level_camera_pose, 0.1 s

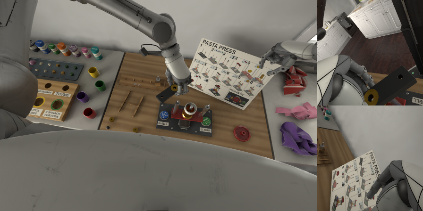R 434 427 352, 0 100 1, -45 -1 89, 14, tips 15 30 134, 17 72 136, 7 47 80, -11 44 72. L 68 485 298, 0 100 0, -61 0 80, 32, tips 15 -27 134, 26 -75 135, 6 -75 136, -11 -47 60. Base. Head 9 66. Camera 1582, 0 91 41, 100 0 0
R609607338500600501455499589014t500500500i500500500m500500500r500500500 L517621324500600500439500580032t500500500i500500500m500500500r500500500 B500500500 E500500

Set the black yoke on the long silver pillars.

L521621322500600500453500588017t502466488i498517495m500518493
